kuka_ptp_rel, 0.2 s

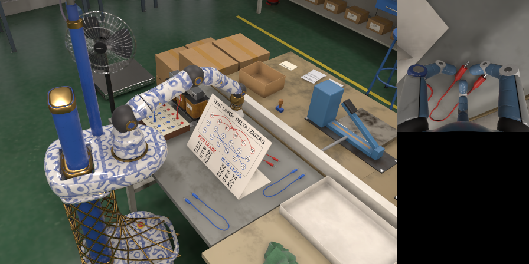R joints -16 68 1 61 1 54 -20, 615 174 5, -7 1 -100, 81 59 -6, 28, tips 0 -22 133, 19 11 132, -19 11 132. Torso joints 585. Base. Camera -45 -1282 1359, 23 72 -65, 95 -30 1

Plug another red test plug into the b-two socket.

PTP_REL {A1 0.06, A2 0.23, A3 0.01, A4 -0.14, A5 -0.01, A6 -0.09, A7 -0.06}
GRIP(28.4)
